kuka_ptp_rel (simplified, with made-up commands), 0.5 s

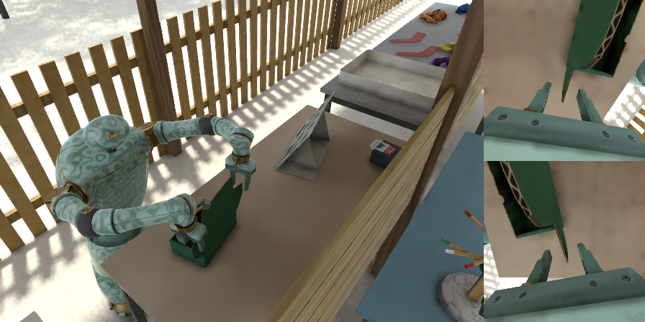R joints 135 19 -103 53 -102 119 -96, 670 -153 203, -1 14 -99, 100 1 -1, 51. L joints 128 22 -85 57 -123 130 -97, 666 164 203, 1 -14 -99, -100 -2 0, 51. Torso joints 129. Base. Camera 1189 -692 1178, -39 66 -65, 87 49 -3

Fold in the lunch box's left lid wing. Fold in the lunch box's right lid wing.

R: PTP_REL {A1 -0.10, A2 0.16, A3 0.07, A4 0.31, A5 0.00, A6 -0.24, A7 0.27}
L: PTP_REL {A1 -0.07, A2 0.25, A3 0.10, A4 0.42, A5 0.19, A6 -0.30, A7 0.24}
